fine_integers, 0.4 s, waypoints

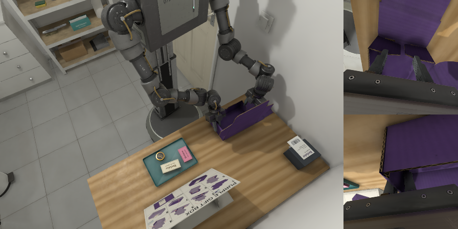R 478 -15 777, 48 -16 -86, 19 98 -7, 14. L 511 210 821, -1 -14 -99, 99 -15 1, 58. Base. Camera 778 -505 1851, -44 27 -86, 61 79 -6
47789,-1455,77654,2296,26143,-1628,1400,51122,21014,82112,23018,19873,-1558,5754,0,0,0

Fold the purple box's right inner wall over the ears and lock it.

47982,-1823,76252,2354,26146,-1867,1200,50660,21086,80866,23042,19922,-1622,5988,6,0,1
